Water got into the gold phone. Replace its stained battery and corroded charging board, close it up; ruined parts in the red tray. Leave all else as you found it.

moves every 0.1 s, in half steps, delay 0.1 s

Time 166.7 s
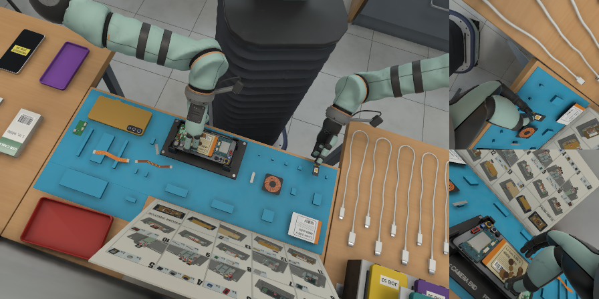C568 R494665322500600500470500404049t513508605i517570606m504570605e431598359 L572670310457506410505401491000t514465604i515456605m505462552e641593346

R500508502
R498514502
R498512502
R500506502
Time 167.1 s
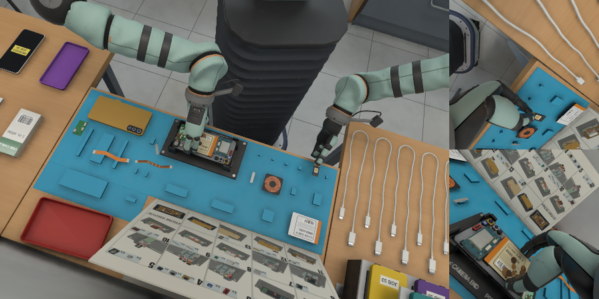C568 R493668322500600500470500404049t513508605i517570606m504570605e432599358 L572670310457506410505401491000t514465604i515456605m505462552e641593346

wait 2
Rt500503500i500496500m500496501
Rt500499500
Ri500496500m500495501
Ri500495500m500495500
Rt500499500i500495500m500494500
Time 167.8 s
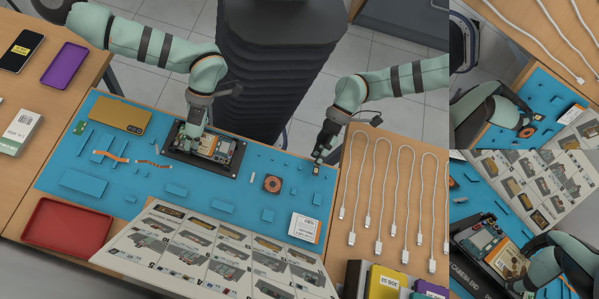C568 R493668321500600499470499404047t513507605i517566606m503568606e432599358 L572670310457506410505401491000t514465604i515456605m505462552e641593346

Ri500497500
Ri500498500m500499500
Rt500506500i500495499m500497499
Rt501511499i500492499m500496499
Rt501514499i500490498m500494499
hold
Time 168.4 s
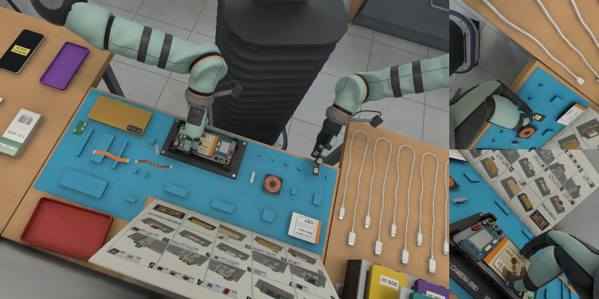C568 R493668321500600499470499404043t513511605i517565605m503568605e432599358 L572670310457506410505401491000t514465604i515456605m505462552e641593346

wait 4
R503498505503500503500
R503494505504500507500
R505490505504500509500
R505490505504500509500
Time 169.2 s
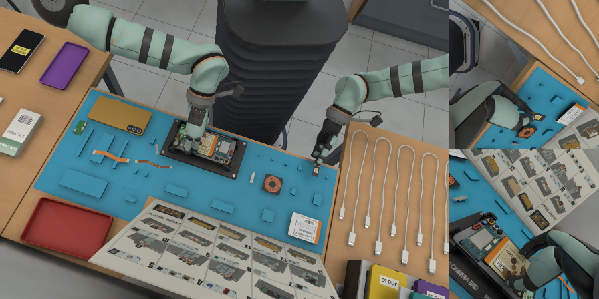C568 R493668321496600501470499405038t513515605i517565605m503567606e433599357 L572670310457506410505401491000t514465604i515456605m505462552e641593346

R504492507504500507500t500503499
R500494508503500505500
R498496509
R497498507
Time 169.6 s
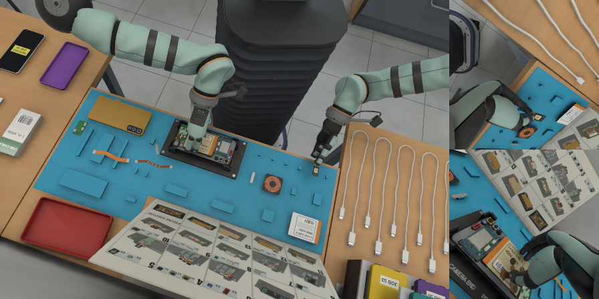C568 R493667321491600503470500405030t514521604i518565605m503562605e434600356 L572670310457506410505401491000t514465604i515456605m505462552e641593346

hold
hold
R500496502500500500500
hold
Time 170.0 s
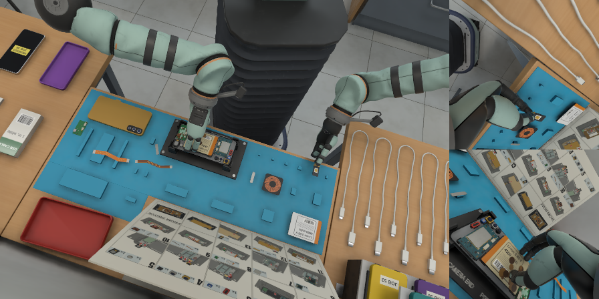C568 R493667321491600503470500405030t514521603i518565605m503562605e434600356 L572670310457506410505401491000t514465604i515456605m505462552e641593346

hold
R501498506
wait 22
R501498506
R501500506
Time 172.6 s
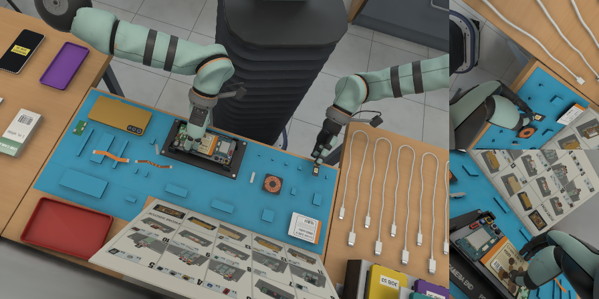C568 R493667321491600503470500405029t514521603i517564605m503562605e434600356 L572670310457506410505401491000t514465604i515456605m505462552e641593346

R501502506
hold
hold
hold
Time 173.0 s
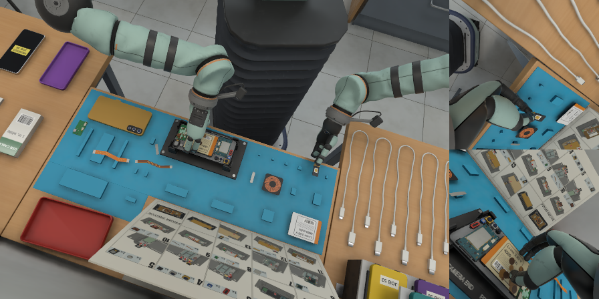C568 R493667321491600502470500405029t514521603i517564605m503562605e434600356 L572670310457506410505401491000t514465604i515456605m505462552e641593346

hold
hold
hold
R500496502500500500500
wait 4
Rt500497501i500497500m500502500
R501498506t499491501i500503500m500506500
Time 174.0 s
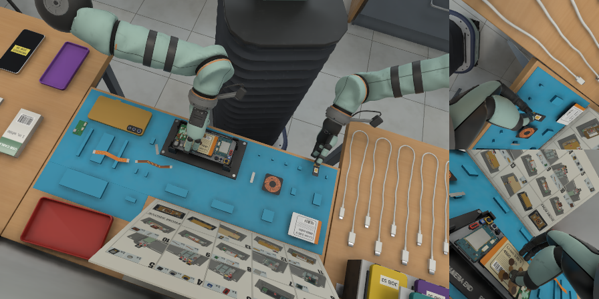C568 R493667320491600502470499405029t514521603i517562605m503562605e434600356 L572670310457506410505401491000t514465604i515456605m505462552e641593346

Rt499488501i500508500m500508500
Ri500508500
Rt500494500
Ri500502500
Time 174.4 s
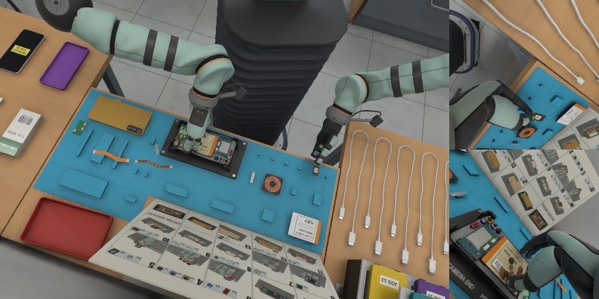C568 R493667321491600502470500405047t512510605i517570605m503570605e434600356 L572670310457506410505401491000t514465604i515456605m505462552e641593346

hold
hold
R501498504m500500501
R501498506500500498500
hold
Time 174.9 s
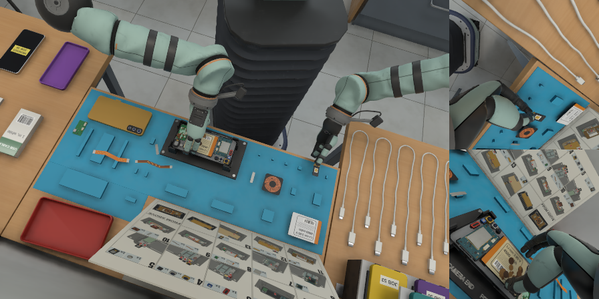C568 R493667321491600503470500405050t513508604i517571605m503571605e434600356 L572670310457506410505401491000t514465604i515456605m505462552e641593346

R501498504500500498500
hold
R502498502498500498500
hold
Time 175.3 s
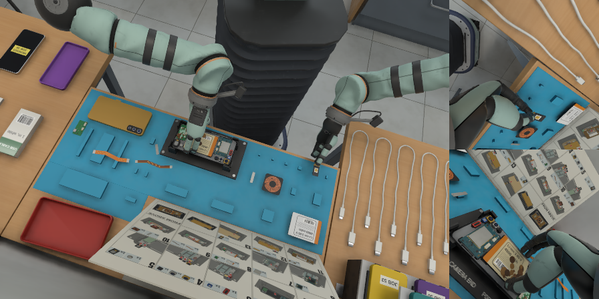C568 R493667322493600502470500405050t513508604i517571605m503570606e434600357 L572670310457506410505401491000t514465604i515456605m505462552e641593346

R500496502500500498500
R500496502499500496500
hold
R500498502498500498500
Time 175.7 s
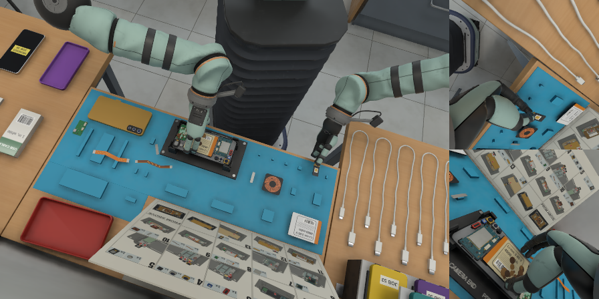C568 R493667321495600501470500405050t513508604i517571605m503570606e433600357 L572670310457506410505401491000t514465604i515456605m505462552e641593346

R500498502498500498500
hold
R502496502500500498500
hold
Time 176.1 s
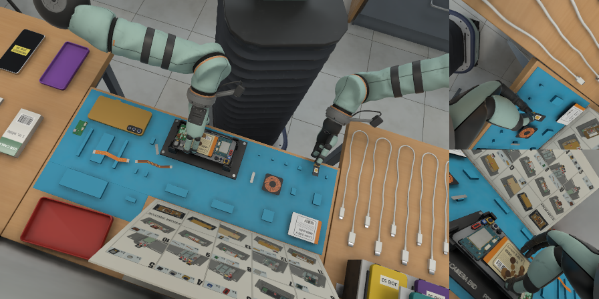C568 R493668321496600500470499405050t513508604i517571605m503570606e433600358 L572670310457506410505401491000t514465604i515456605m505462552e641593346

R500498502500500498500
R501498504497500497500
hold
hold
